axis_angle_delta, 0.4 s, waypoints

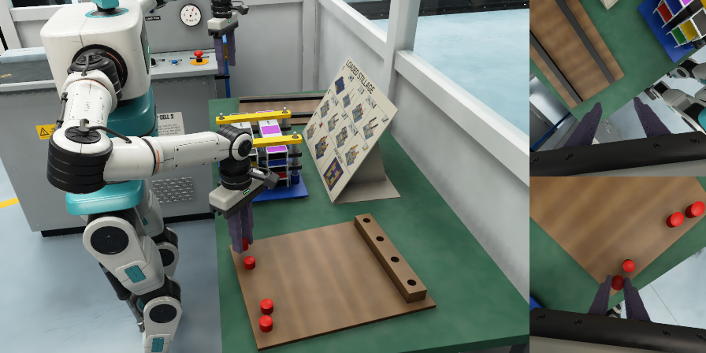R 308 -403 868, 1 0 -100, -75 -66 0, 25. L 380 320 1037, 0 0 -100, -56 -83 0, 68. Base. Camera 232 -1161 1539, 15 83 -55, 98 -20 -4

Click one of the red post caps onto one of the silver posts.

right position: 10.2 8.2 8.5; rotation: 0.98 -0.12 -0.16 0.4; gripper: 0.0
base: 0.0 0.0 0.0
